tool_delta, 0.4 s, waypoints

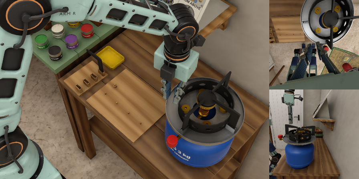R 89 888 594, 0 100 -1, 84 0 -54, 19. Camera 1214, -2 82 57, 100 2 0

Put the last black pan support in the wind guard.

R547369557500499447501
